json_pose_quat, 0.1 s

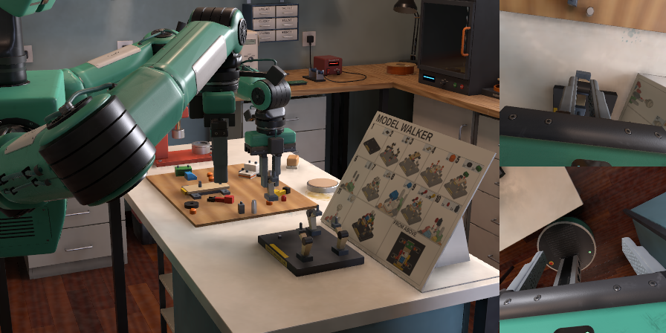R 397 -298 1110, 0 0 -100, -14 -99 0, 110. L 598 179 919, -1 0 -100, 99 14 -1, 17. Base. Camera 215 -1369 1425, 20 94 -28, 98 -21 -1
{"right": {"position": [0.397, -0.298, 1.110], "rotation": [0.001, -0.997, 0.071, 0.000], "gripper": 0.110}, "left": {"position": [0.598, 0.179, 0.919], "rotation": [0.002, -0.657, -0.754, 0.003], "gripper": 0.017}, "base": [0.000, 0.000, 0.000]}

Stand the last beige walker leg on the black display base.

{"right": {"position": [0.398, -0.299, 1.110], "rotation": [0.002, -0.997, 0.071, 0.000]}, "left": {"position": [0.595, 0.129, 0.909], "rotation": [-0.003, -0.651, -0.759, 0.004], "gripper": 0.000}}
